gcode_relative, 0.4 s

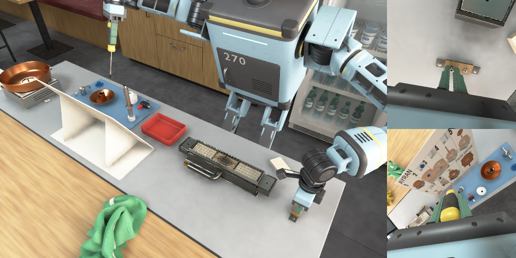R 394 -408 380, 32 1 -95, -46 -87 -17, 29. L 422 378 28, -1 -1 -100, -100 1 1, 10. Base. Camera 1006 387 802, -60 -43 -67, -57 82 -1

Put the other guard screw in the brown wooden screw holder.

T1 G91 G1 X0.0 Y0.0 Z0.0 A0.0 B0.0 C0.0 S0.3
T2 G91 G1 X1.5 Y0.1 Z-2.8 A0.0 B0.0 C0.0 S0.0
